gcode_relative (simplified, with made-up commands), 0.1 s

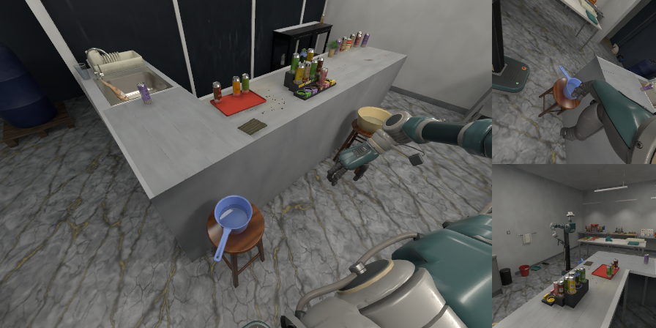R 331 -543 200, 0 -1 -100, 34 94 -1, 70, tips 15 4 124, 24 89 125, 6 89 125, -10 40 66, -21 39 59. Base. Head -28 46. Camera 123 -45 715, 61 -32 -72, -47 -88 0

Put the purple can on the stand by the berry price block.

G91 G1 X0.0 Y0.0 Z0.0 A0.0 B0.0 C0.0 S70.2
M100 (base) 0.4 30.2 -0.3
